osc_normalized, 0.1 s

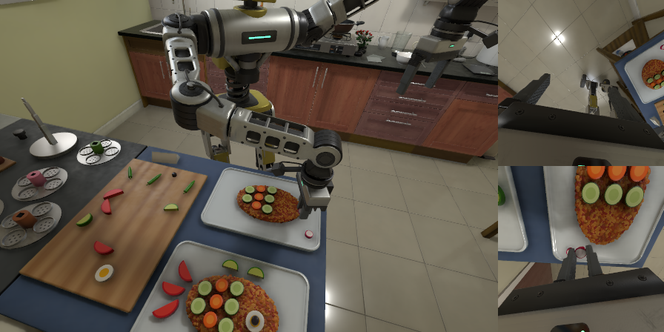R 531 -59 877, -1 0 -100, -92 39 0, 19. L 439 322 1122, 0 0 -100, 0 -100 0, 110. Base. Camera 776 -356 1357, -65 34 -68, 42 90 5

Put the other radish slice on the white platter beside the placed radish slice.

[0.009, 0.056, -0.068, 0.000, 0.000, 0.000, 0.68, 0.000, 0.000, 0.000, 0.000, 0.000, 0.000, -1.00, 0.000, 0.000, 0.000]
